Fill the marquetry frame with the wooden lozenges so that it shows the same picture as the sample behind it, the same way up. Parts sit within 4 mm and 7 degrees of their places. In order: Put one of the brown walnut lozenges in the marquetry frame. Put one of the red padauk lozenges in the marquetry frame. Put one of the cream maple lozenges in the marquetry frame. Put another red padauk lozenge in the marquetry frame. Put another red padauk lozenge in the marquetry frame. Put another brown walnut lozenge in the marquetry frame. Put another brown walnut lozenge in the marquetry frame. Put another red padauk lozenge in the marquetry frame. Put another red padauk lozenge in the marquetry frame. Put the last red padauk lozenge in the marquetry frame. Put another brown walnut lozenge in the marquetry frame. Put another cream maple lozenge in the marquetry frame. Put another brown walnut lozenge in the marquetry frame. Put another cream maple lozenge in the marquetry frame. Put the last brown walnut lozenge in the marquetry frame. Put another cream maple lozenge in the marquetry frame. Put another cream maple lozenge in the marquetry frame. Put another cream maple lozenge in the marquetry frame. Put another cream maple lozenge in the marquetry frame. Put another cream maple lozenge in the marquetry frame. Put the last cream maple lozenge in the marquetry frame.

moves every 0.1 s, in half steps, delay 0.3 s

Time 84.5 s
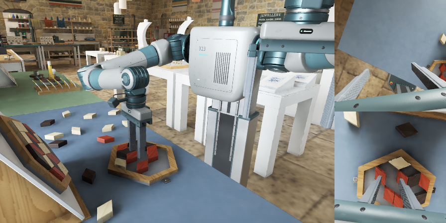C519 R475600424500600500441500581053e420544488 L558538348500600500405500530128e638498354

R408498613502508500500
R408502613500508500500
R410506613500508500500
R413514608500506500500
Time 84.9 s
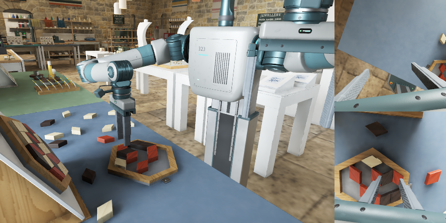C519 R461598439500600500444500583053e412542511 L558538349500600500405500530128e638498354

R422522599502506500500
R438530578502506500500
R455532556
R473524533500504502500
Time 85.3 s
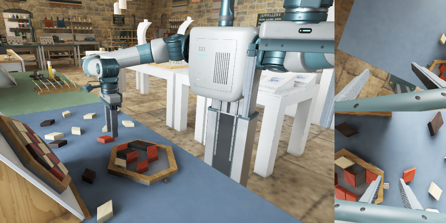C519 R446599458500600499448500585053e409538537 L558538349500600500405500530128e638498354

hold
hold
R500500502
hold
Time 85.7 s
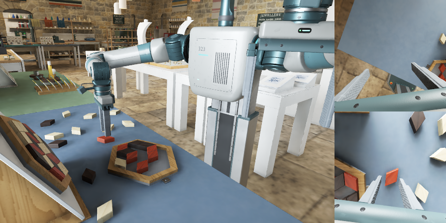C519 R436604470500600500450500587053e410537552 L558538349500600500405500530128e638498354

hold
hold
hold
R502498500
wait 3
